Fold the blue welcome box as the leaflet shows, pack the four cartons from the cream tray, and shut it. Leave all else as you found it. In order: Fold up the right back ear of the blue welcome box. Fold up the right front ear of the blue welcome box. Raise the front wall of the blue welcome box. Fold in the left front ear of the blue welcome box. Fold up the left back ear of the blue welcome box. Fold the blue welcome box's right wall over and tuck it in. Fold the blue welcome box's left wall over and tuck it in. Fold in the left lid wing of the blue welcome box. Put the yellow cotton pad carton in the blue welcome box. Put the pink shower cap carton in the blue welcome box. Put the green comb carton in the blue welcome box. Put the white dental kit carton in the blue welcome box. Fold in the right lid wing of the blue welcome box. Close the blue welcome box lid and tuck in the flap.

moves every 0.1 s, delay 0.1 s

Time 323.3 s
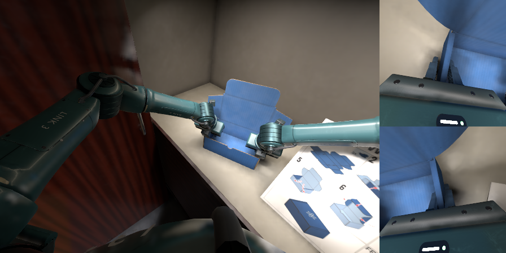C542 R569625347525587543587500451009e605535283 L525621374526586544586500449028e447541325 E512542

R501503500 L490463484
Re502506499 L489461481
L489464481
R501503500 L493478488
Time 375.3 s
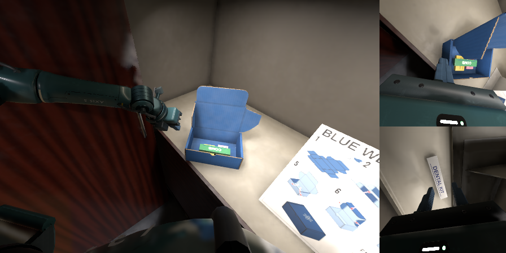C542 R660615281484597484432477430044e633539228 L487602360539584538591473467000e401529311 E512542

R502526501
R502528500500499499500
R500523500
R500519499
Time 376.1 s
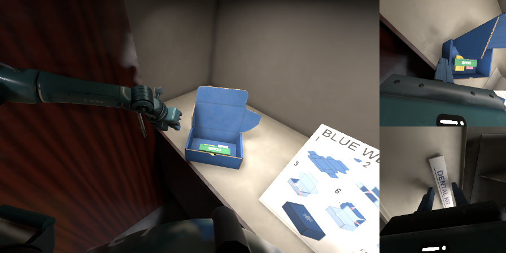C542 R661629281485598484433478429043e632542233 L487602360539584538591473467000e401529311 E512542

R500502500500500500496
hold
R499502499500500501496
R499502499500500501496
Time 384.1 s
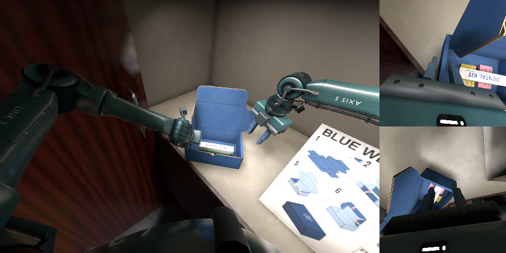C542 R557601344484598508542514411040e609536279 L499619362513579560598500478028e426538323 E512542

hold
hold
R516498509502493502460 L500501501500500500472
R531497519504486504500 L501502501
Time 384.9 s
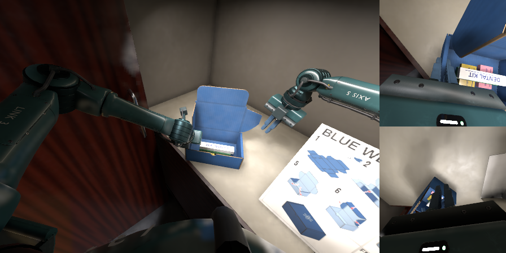C542 R573601357474596509565525428000e608540280 L499619362513579560598500479009e426539323 E512542

R501504534505482503500
R487503531505482503500
R474502518505483503500
R469501505506484502500
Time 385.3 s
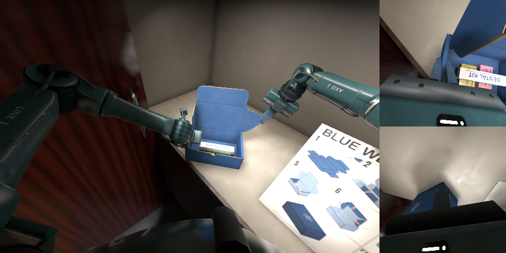C542 R569602369466594507579532448000e595544290 L499619362513579560598500478009e427539323 E512542

R480501488505489500500
R492500476504494499500e529494481
R497500470506494497500 L500500500
R493499470510492495500
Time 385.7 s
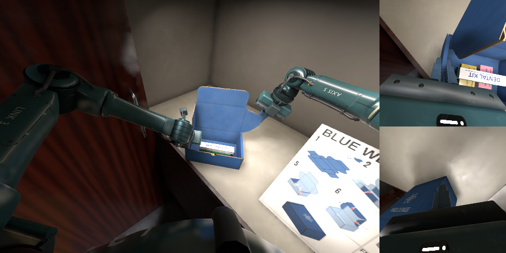C542 R563603361467594511586535462000e604543284 L499619362514579560598500478009e426539323 E512542

R487496475512492493500
R483493480513492491500
R478491487514492489500
R476490493514494489500
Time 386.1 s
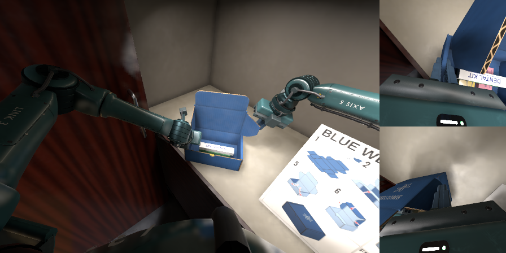C542 R556600353477594526594528479000e612539277 L499619362516578560597499476009e425539323 E512542

R475490498514496489500
R475490503514498489500
R475491510513500490500
R475493517512502491500
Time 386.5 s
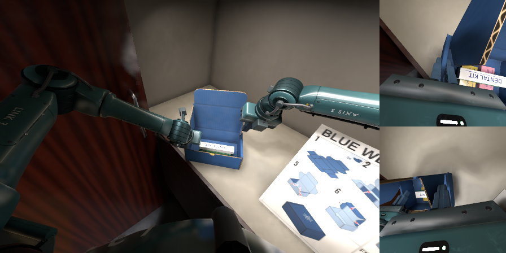C542 R547597354491589544598516487000e608535280 L499619362515578560598498478009e425539323 E512542

R476495523510502492500
R481498526507502494500
R488500527504502497500
R493502525502501498500
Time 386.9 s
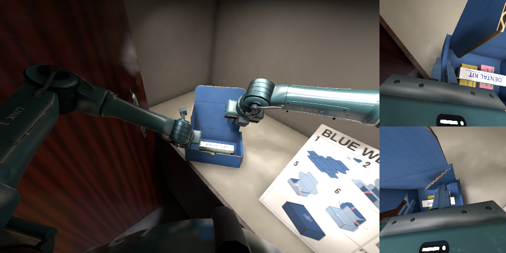C542 R539596363500585553598509485000e598534288 L499619362513579560598500479009e427539323 E512542

R497501516
hold
R501500502501500500500
R501500501
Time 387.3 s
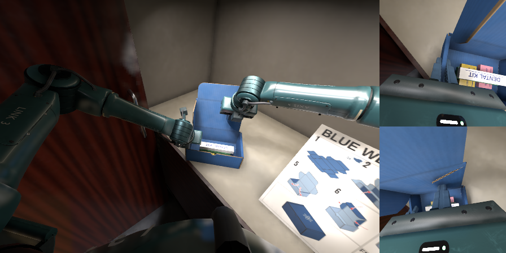C542 R538596367501584554599508485000e595535290 L499619362513579560598500479009e427539323 E512542

hold
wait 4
R500500498
R502500484499500501500
R506499469497499503500
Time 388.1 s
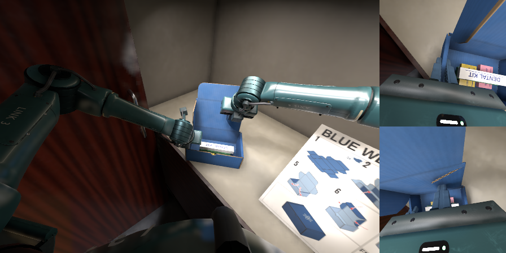C542 R538596366501584554599508485000e597535289 L499619362513579561598500479009e427539323 E512542

R515500464494497506500
R520501467492497508500
R512502466494498505500
R500501465
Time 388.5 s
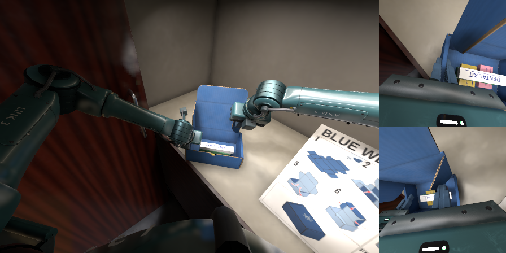C542 R545596353492588547598515487000e608535280 L499619362513579561598500479009e426539323 E512542

R495501476
R498501491
R500501499
hold
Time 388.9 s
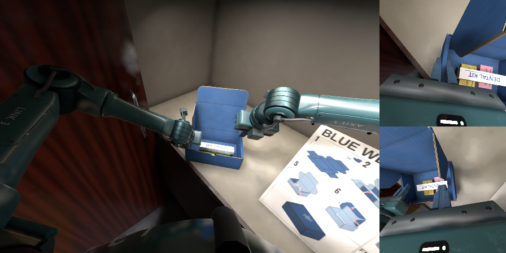C542 R544596344492588546598515487000e611535278 L499619362513579560598500478009e427539323 E512542

hold
hold
R496492501501507503540
R493485501502514506540
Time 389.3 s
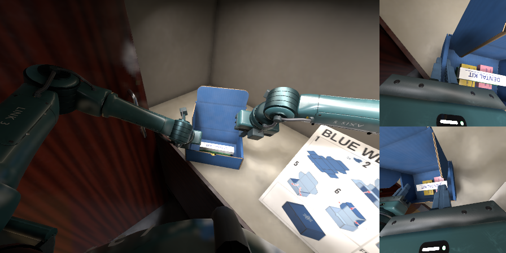C542 R544596344492588546598516486000e610534278 L499619362513579560598500478009e426539323 E512542

R491482501502517508540e496492503
R491482501502517508540
R490481501502517507536
R490481501502517507500
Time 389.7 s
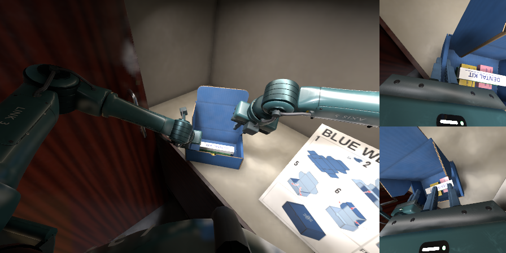C542 R540588345494586550589527464032e608531280 L499619362513579560598500478009e426539323 E512542

R492482502503517508500
R492482503503516508500
R493483503504516508500
R493483504504516508500
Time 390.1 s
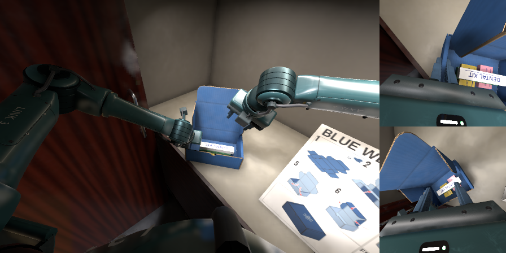C542 R536580346497584555574538445055e605529282 L499619362513579560598500478009e426539323 E512542

R494483504505516509500
R495482505506515509500
R496483506506515509500
R496483507507515509500
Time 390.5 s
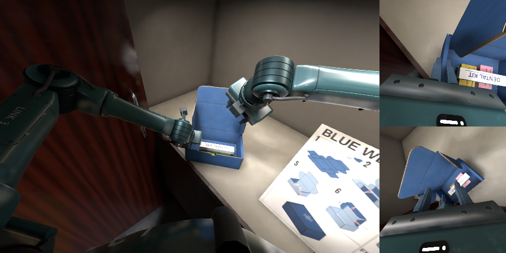C542 R534573347500579561554551434055e603528284 L499619362513579560598500478009e426539323 E512542

R496484507507515509500
R497483507508514509500
R498483508508514509500
R499484508508514509500
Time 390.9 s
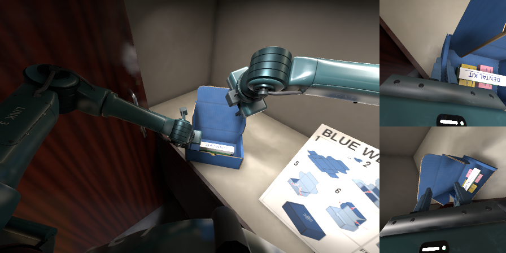C542 R532565350504572569531565430055e601527285 L499619362513579560598500478009e426539323 E512542

R498484508508514509500
R498484508508514508500
R499484510509514508500
R501484514509514509500
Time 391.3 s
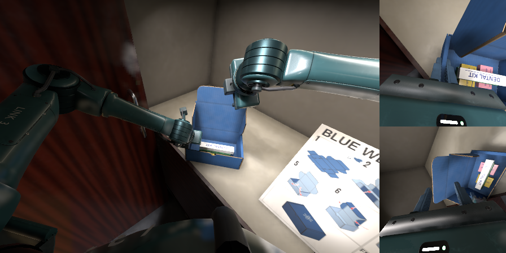C542 R532559354510565575508575434055e597526288 L499619362513579560598500479009e426539323 E512542

R503486523508512508500
R505488534507510506500
R507493541505506504500
R509497545
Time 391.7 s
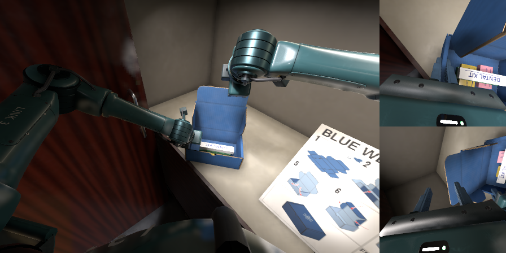C542 R533553365516558580489582443055e592527291 L499619362513579560598500479009e426539323 E512542

R509501543499500501500
R508504537496499501500
R505513524492499502500
R502521511489499502500
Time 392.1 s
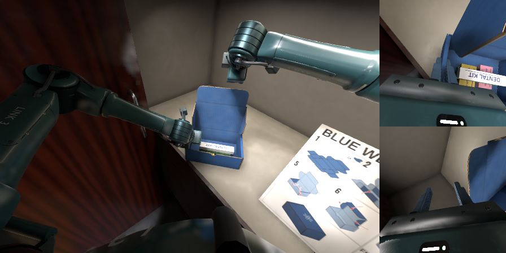C542 R537554382516561578487580441055e587529294 L499619362513579560598500479009e426539323 E512542

R500516503492499501500
R500507500
hold
R500500500500500500500
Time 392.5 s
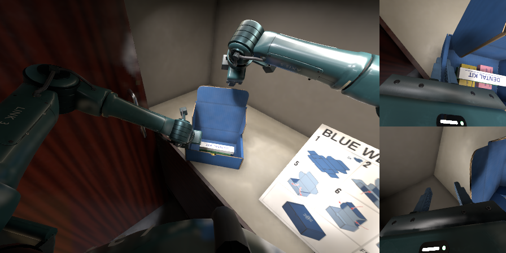C542 R537559384515568572486573434055e585530294 L499619362513579560598500479009e426539323 E512542

hold
hold
R498500490
R496501479
R495501475
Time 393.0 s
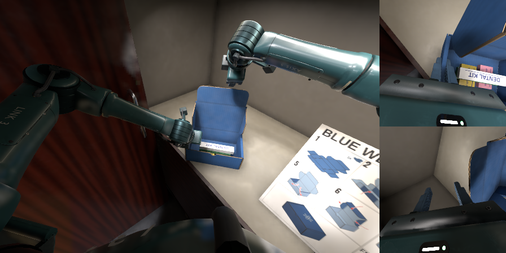C542 R536559381515568572486574434055e587530293 L499619362513579560598500479009e426539323 E512542

R495501476
R495502478
R496504480
R496506481500500500500
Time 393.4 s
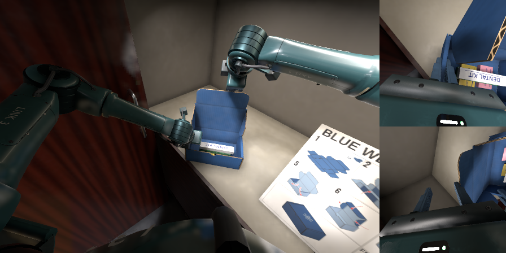C542 R534560371515568572486574434055e591529292 L499619362513579560598500478009e426539323 E512542

R497509483502500499500
R498512486505500498500
R499515490509501497500
R500519495512501497500
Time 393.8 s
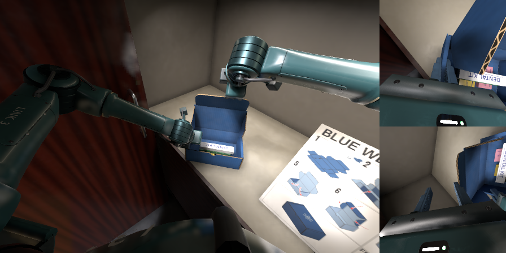C542 R533561364515563577487578439053e593531291 L499619362513578561598500479009e427539323 E512542

R501522500511500497500
R501521502501500499500
R500521502490500502500
R500519502484500504500
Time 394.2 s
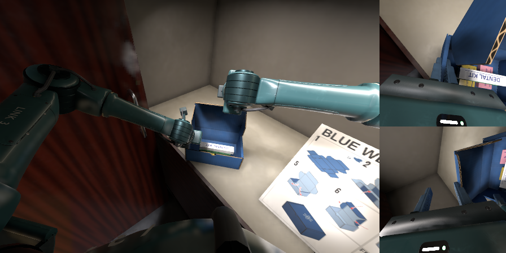C542 R533568363517556581488583445053e594534291 L499619362513579560598500479009e427539323 E512542

R500522500481500504500e496499502
R500520500481500504500
R499517500482500504500
R499517500482500504500
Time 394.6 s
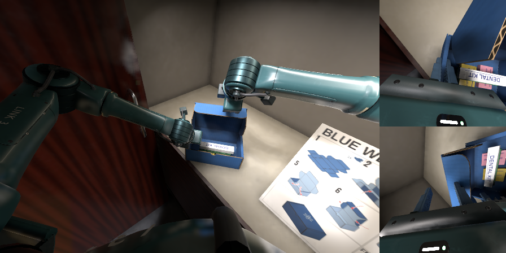C542 R533574363513576564484565426054e592534292 L499619362513579560598500479009e426539323 E512542

R499516501483499504500
R499511501489499502500
hold
hold
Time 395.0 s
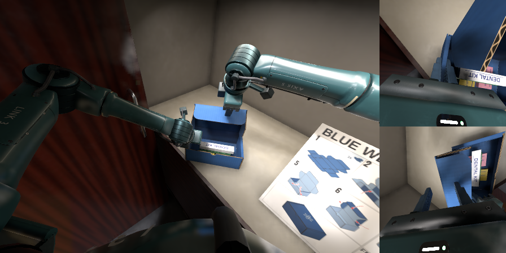C542 R533579363510587548482549415055e589535293 L499619362513579560598500479009e426539323 E512542

hold
L500500500500500500511
hold
hold
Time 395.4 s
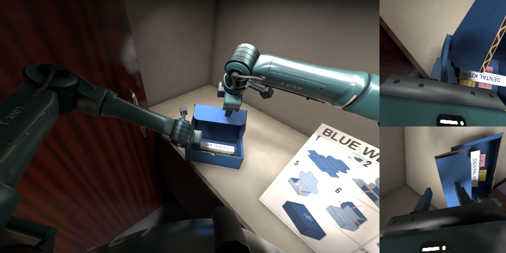C542 R533579362510587548482549414055e589535293 L499619362513578561598500479019e426539323 E512542

hold
L499498499
L499495496
L498490492
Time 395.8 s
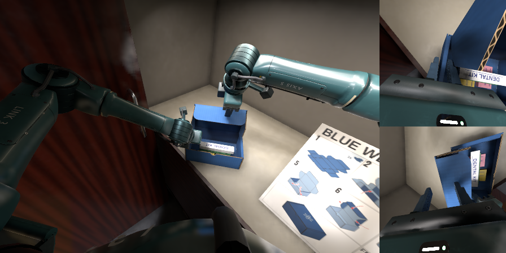C542 R533579362510587548483549414055e589535293 L499617361513578561598500479020e426538323 E512542

L497485489
L496481486
L497479485
L498484488
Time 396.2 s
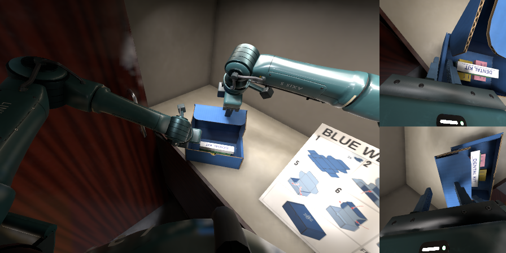C542 R533579363510587548483549414055e589535293 L497610355513578561598500479020e423534322 E512542

L499493494
hold
L500500501
hold
L500500502497502497480
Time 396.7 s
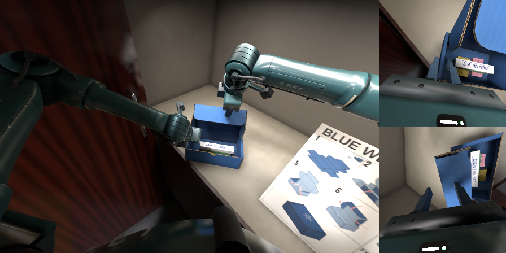C542 R533579362510587548483549414055e589535293 L497608354513579560598500479020e422532321 E512542

L500501505493506492500
L499500507490509489500
L500500507489510488500e474497490
L501499507489509487500e480497491
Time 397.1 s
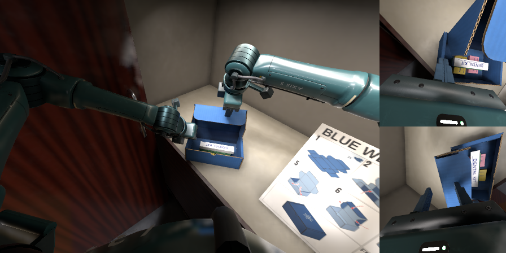C542 R533579362510587548483549414055e589535293 L497608356530583548594484469000e413532318 E512542

L500499507489509487500
L499502505492507490500
L499507503497504495500
R500502501 L500511501
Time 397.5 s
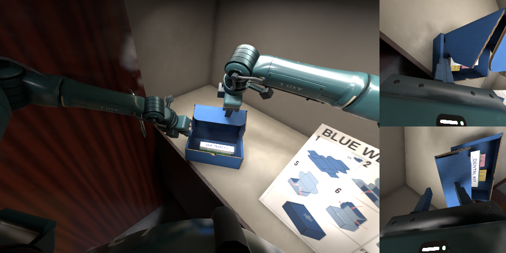C542 R533580362510587548483549414055e589535293 L497609358546582535587467463000e408533316 E512542

L500511500
L501510500
L500512500
L499514500
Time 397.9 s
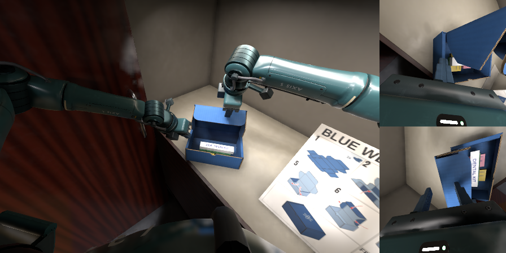C542 R533579363510587548483549415055e589535294 L497611359547581535586467462000e408535317 E512542

hold
hold
R499510498493500502500
R498517492486500504500
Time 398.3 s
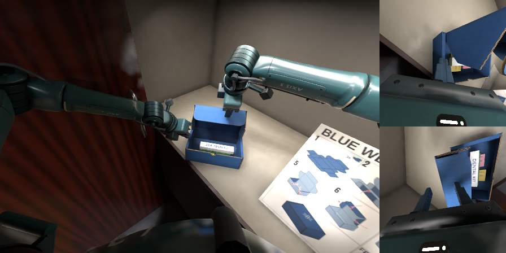C542 R532580362509589545482546413055e589536294 L497611359547580536586466462000e408535317 E512542

R497520488485500504500
R496521485488500502500
R496523484493500501500
R497523485
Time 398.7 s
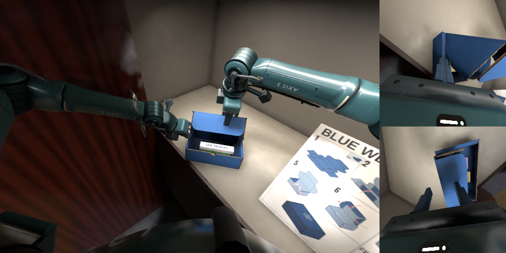C542 R531588355506595529481530407055e589539295 L497611359548580536586466462000e408535317 E512542

R497524487
R498525489
R499523492
R499521495
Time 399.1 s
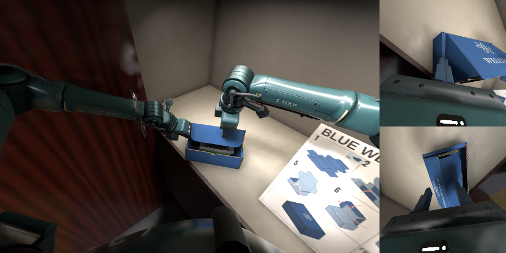C542 R530596349506596529481530406056e591543293 L497611359548580536586466462000e408535317 E512542

R500520497
R500518499
R500518500
R501518501
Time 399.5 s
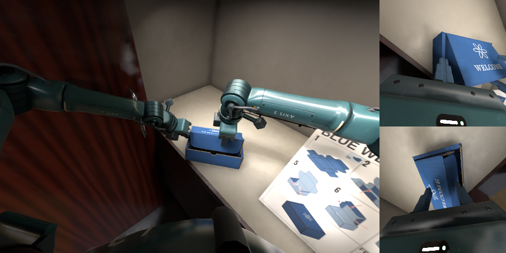C542 R529602346505596529481529406056e591546293 L497611359548580536586466462000e408535317 E512542

R501518502
R501517502
R500511503
hold
